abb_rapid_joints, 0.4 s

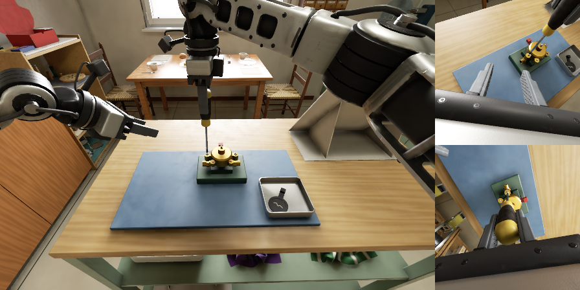R joints 101 4 -84 54 -84 102 -27, 533 -17 264, 0 0 -100, 98 -19 0, 29. L joints 89 60 -86 115 -97 46 11, 504 132 226, 50 -55 -67, -73 -68 0, 48. Torso joints 456. Base. Head -6 40. Camera 124 -8 479, 76 -8 -65, -10 -100 0
T_ROB_R: MoveAbsJ [101.5,4.2,-84.2,54.3,-84.5,102.0,-27.5], vmax, fine, tool0;
T_ROB_R: g_MoveTo 29.0;
T_ROB_L: MoveAbsJ [88.9,59.8,-85.6,114.6,-96.7,45.9,10.6], vmax, fine, tool0;
T_ROB_L: g_MoveTo 48.5;
Set_torso [456.2];
Set_base [0.0,0.0,0.0];
Set_head [-5.7,40.3];

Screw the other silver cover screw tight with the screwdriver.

T_ROB_R: MoveAbsJ [100.9,4.3,-83.1,54.8,-85.5,102.4,-81.5], vmax, fine, tool0;
T_ROB_R: g_MoveTo 18.9;
Set_head [-5.8,40.3];
